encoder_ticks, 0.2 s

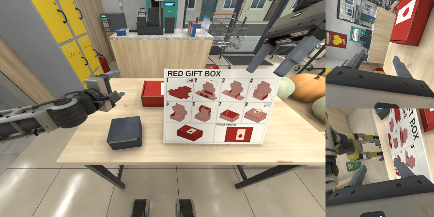R joints 128 57 -110 87 143 -105 -46, 383 -256 317, -32 45 -83, 93 -4 -37, 80. L joints 66 67 -82 134 -5 -51 -1, 502 176 197, 94 -27 -20, -20 0 -98, 80. Torso joints 363. Base. Head 0 45. Camera 121 0 438, 71 0 -71, 0 -100 0
3501,2702,795,3035,3679,853,1527,80,2802,2809,1110,3569,1990,1470,2037,80,363,0,0,2048,2047,2561

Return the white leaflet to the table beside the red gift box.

3530,2736,792,3101,3666,861,1554,80,2801,2809,1110,3567,1989,1471,2037,80,363,0,0,2048,2047,2561
